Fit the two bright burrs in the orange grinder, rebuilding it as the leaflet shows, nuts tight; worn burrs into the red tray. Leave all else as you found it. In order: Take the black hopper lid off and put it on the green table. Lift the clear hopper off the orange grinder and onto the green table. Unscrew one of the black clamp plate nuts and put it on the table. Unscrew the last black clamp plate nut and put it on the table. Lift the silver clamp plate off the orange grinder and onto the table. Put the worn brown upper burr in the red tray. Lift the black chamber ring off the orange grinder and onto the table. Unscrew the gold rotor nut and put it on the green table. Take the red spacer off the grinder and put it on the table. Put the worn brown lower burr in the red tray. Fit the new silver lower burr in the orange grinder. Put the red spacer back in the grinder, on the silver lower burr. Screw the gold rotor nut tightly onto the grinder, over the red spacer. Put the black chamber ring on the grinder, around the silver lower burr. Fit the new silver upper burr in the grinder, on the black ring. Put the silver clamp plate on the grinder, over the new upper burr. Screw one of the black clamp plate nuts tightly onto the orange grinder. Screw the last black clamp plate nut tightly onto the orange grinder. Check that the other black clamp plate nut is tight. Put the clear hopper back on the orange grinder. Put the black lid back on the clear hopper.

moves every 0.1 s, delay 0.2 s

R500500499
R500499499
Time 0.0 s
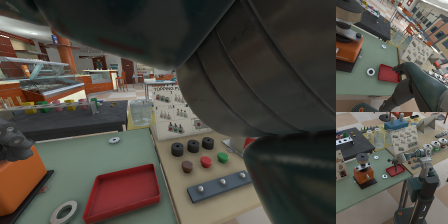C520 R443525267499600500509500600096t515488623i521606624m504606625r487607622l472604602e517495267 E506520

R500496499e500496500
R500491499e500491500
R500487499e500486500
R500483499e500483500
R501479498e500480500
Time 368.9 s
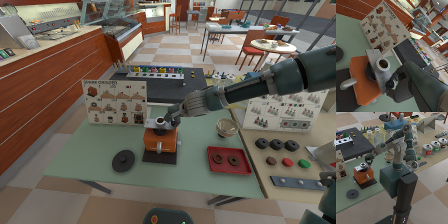C546 R509607337500600500456500590009t516531624i516565625m506545563r490543556l478541551e582512290 E506546

R498500500501558499500
R499500500500559499500
R499500500500559499500
R499500500500559499500
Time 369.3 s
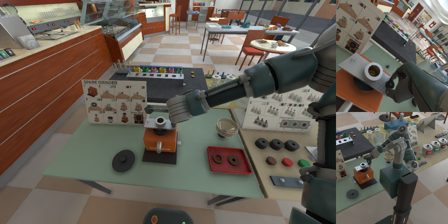C546 R509607338499600501528500596010t516530624i516564625m506545563r490543556l478541551e568516299 E506546

R499500500500559499500
R499500500499553499500
R499500500499542499500
R499500499499530499500
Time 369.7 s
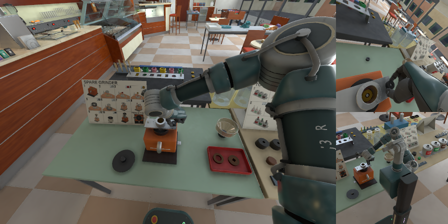C546 R509607338500600501589500545010t514529624i516563625m506545563r490543556l478541551e554522305 E506546

R499500499500519500500t506519494i502484495
R499500499500511500500e495501501
hold
R499500500499501500500
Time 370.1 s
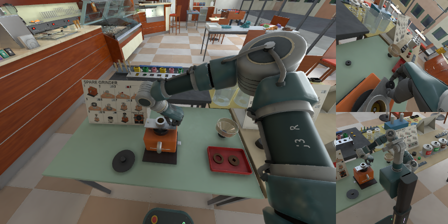C546 R509607338500600501600500508010t514530624i516564625m506545563r490543556l478541551e551525307 E506546

hold
hold
R499500499500500500500
hold
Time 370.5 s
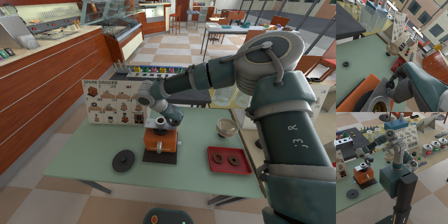C546 R509607338500600501600500506010t514530624i516564625m506545563r490543556l478541551e550525307 E506546

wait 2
R499500500499499500500t503512497i501490497
R499500500499497500500t500502500i500498500
R499500500499488500500t500499500i500501500
R500500499499477501500t500499500i500501500
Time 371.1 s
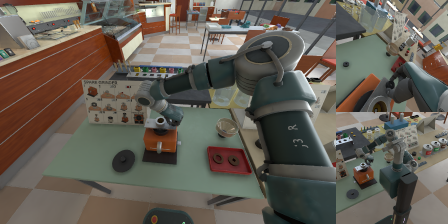C546 R509607338501600501600499507010t514530624i515564625m506545563r490543556l478541551e550524307 E506546

R500500498499462501500t501498500i501502500
R500499498499450500500t500498500i500502500e532497493
R499499498500443500500t500494500i500505500m500499503r500499502l500499501
R500500498500442500500t500494500i500505500m500500506r500497504l501497503
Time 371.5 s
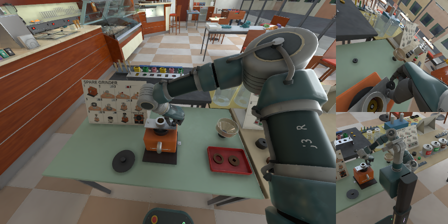C546 R509607338500600500589500545014t515527624i516566625m506545563r490543556l478541551e558522304 E506546

R500500498500442501500i500504500m500500506r500498506l500498505
R499499498499441501500t501499500m500500506r500499503e551500478
R499499498500441500500m500499505r500500502l500500502
R498499498500443500500t500501500m500499504r500500502l501500502e545502475
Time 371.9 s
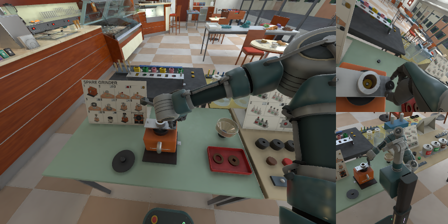C546 R509607338500600500529500596023t515521624i515572625m506545569r490540561l478539555e577522298 E506546

R499500499500450501500m500499503
R499499499500457501500r500500502
R499499499499462501500r500500502l500500502e511494489
R499499500499466501500r500500502
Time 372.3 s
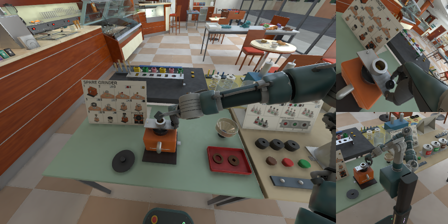C546 R509607338501600500455500589021t515521624i515572625m507543574r490541563l479539557e590522290 E506546

R498499501500470501500r500500502
R498499500501472501500l500500501e516528500
R498499500501472501500e522547502
R500500499500468501500e519556504
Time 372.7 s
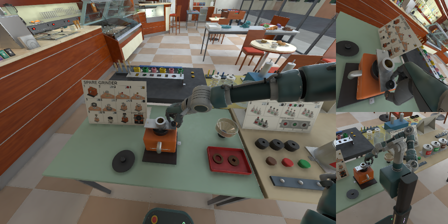C546 R509608338501600499423501563021t515522624i515572625m507543574r490540565l479539559e591521288 E506546

R500499499500463501500
R498499498500458500500
R498499499500452500500
R498500499500446500500e473524524
